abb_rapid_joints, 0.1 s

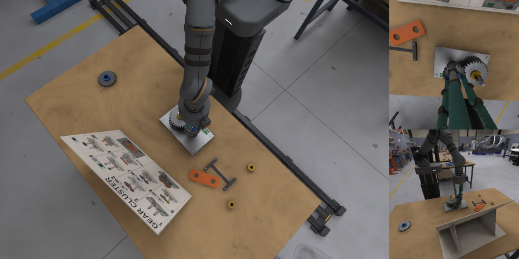R joints -2 -43 48 97 -10 40 -17, 498 285 119, 0 0 -100, 79 -62 0, 38. Torso joints 884. Base. Camera 719 495 953, -24 -22 -94, -74 67 3
MoveAbsJ [-1.5,-43.4,48.3,97.5,-10.2,39.8,-17.5], vmax, fine, tool0;
g_MoveTo 38.3;
Set_torso [884.4];
Set_base [0.0,0.0,0.0];

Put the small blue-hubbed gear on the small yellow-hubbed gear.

MoveAbsJ [-1.5,-43.4,48.2,97.5,-10.3,39.8,-17.3], vmax, fine, tool0;
g_MoveTo 48.8;
Set_base [0.0,-0.2,0.0];
